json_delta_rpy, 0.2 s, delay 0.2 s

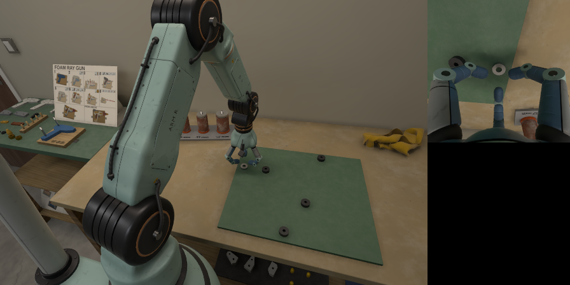R 444 -108 41, 0 0 -100, 38 92 0, 38, tips 0 -28 131, 23 13 130, -23 13 130. Base. Camera -204 -253 664, 73 29 -62, 30 -95 -9

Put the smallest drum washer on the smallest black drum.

{"arm": {"position": {"x": 0.1, "y": -0.1, "z": -8.8}, "grip": 0.28, "thumb": {"thumb_x": 0.0, "thumb_y": -2.2, "thumb_z": 2.6}, "index": {"index_x": 4.5, "index_y": 2.1, "index_z": 2.9}, "middle": {"middle_x": -4.4, "middle_y": 3.4, "middle_z": 3.9}}}
